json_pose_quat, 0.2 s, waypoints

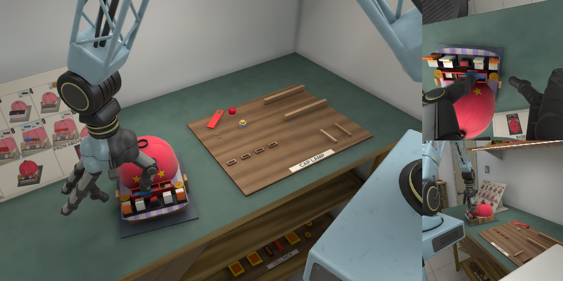R 602 284 94, 1 2 -100, 49 87 2, 70, tips 0 -48 174, 30 122 159, 0 46 177, -30 124 157. Camera 77 481 656, 56 -52 -64, -71 -70 -6
{"arm": {"position": [0.602, 0.284, 0.094], "rotation": [0.005, 0.256, 0.967, 0.009], "gripper": 0.070, "thumb": [0.000, -0.048, 0.174], "index": [0.030, 0.122, 0.159], "middle": [0.000, 0.046, 0.177], "ring": [-0.030, 0.124, 0.157]}}

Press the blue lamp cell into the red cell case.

{"arm": {"position": [0.602, 0.285, 0.088], "rotation": [0.010, 0.254, 0.967, 0.033], "gripper": 0.071, "thumb": [0.000, -0.048, 0.175], "index": [0.030, 0.126, 0.155], "middle": [0.000, 0.045, 0.178]}}
